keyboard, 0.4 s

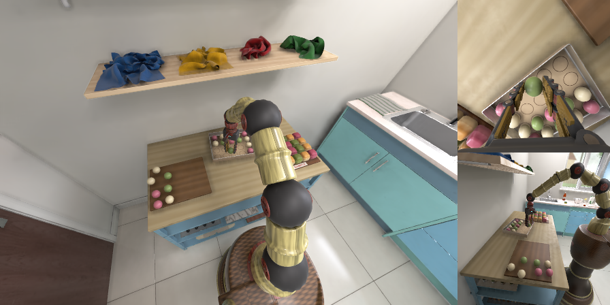R 16 793 677, 0 100 -1, -91 0 42, 42. Base. Camera 1742, 0 77 63, 100 0 0

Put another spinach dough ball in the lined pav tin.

> d57 f6 w71 q1 x1
